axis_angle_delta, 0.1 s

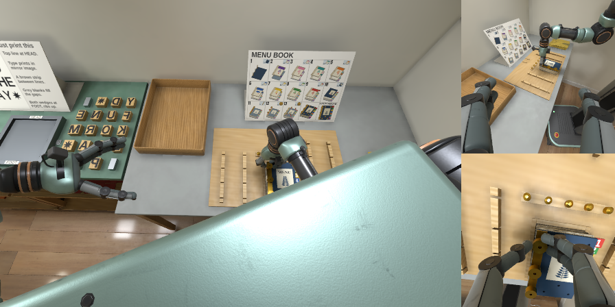R 350 -280 74, 1 0 -100, -20 -98 0, 17, tips 0 -18 145, 12 13 145, -12 20 146. L 381 144 355, 0 -87 -50, -100 0 0, 126, tips 0 75 145, 12 -74 147, -12 -74 147. Base. Camera 111 -23 816, 41 -16 -90, -37 -93 0

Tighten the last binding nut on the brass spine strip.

right position: -0.1 0.0 0.0; rotation: 0.20 0.60 0.77 0.2; gripper: 3.3; thumb: 0.0 -1.0 0.0; index: 0.0 1.3 0.1; middle: 0.0 0.9 0.0
left position: 0.0 0.0 0.0; thumb: 0.0 0.0 0.0
base: 0.0 0.0 0.0
